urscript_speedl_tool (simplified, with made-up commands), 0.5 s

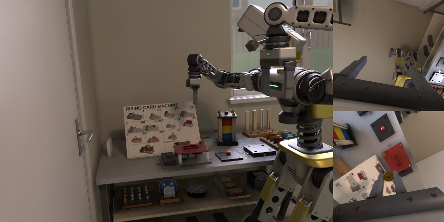R 137 231 1413, -1 100 1, -13 1 -99, 25. L 306 114 791, 0 100 0, -14 0 99, 110. Base. Camera 1293, -1 19 98, 100 6 0

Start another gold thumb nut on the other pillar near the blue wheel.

right: speedl(in_tool([0.084, 0.134, 0.195, 0.00, 0.02, -0.98]), a=5)
right: rq_move(255)
left: speedl(in_tool([0.000, 0.000, 0.000, 0.00, 0.00, 0.00]), a=5)
left: rq_move(0)
set_base([0.000, 0.000, 0.000])
